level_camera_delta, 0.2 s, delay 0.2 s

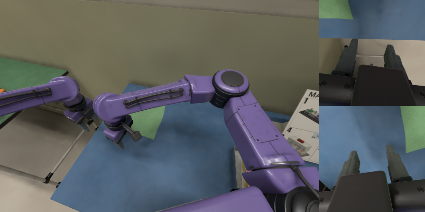R -140 492 234, 0 100 0, 44 0 90, 50. L -302 493 310, 0 100 0, -43 0 -90, 50. Base. Head -12 50. Camera 604, 0 77 64, 100 0 0

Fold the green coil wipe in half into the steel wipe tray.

R533513549500494500500 L531514544500494500500 B500500500
